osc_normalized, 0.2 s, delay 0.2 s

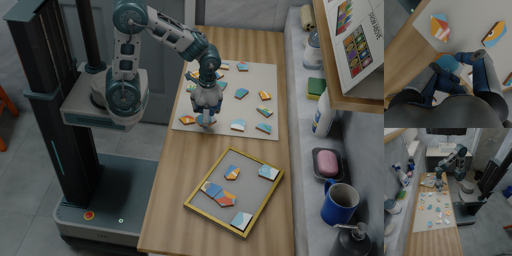R 427 -43 71, 0 1 -100, 99 13 0, 0, tips 0 22 127, 35 0 159, 0 -18 94, -35 0 159. Base. Camera 537 -1071 1047, -11 70 -71, 99 17 2

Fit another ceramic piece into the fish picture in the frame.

[0.174, -0.326, 0.000, 0.001, -0.007, -0.244, 1.00, 0.000, 0.000, 0.000, 0.000, 0.000, 0.000, 0.000, 0.000, 0.000, 0.000, 0.000, 0.000, 0.000, 0.000, 0.000]
